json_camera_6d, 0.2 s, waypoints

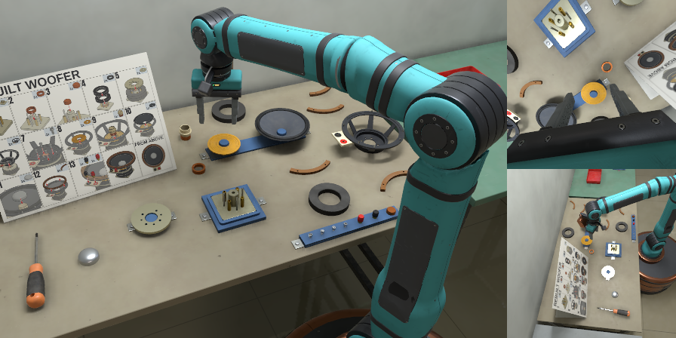R -85 -122 1251, -2 75 66, -100 -2 -1, 66. Camera 901, 3 -75 -66
{"arm": {"position": [-0.085, -0.122, 1.251], "rotation": [-0.003, 0.658, -0.753, -1.000, -0.019, -0.012], "gripper": 0.066}}

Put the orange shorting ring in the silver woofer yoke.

{"arm": {"position": [-0.115, -0.076, 1.288], "rotation": [-0.215, 0.643, -0.735, -0.976, -0.164, 0.143], "gripper": 0.059}}
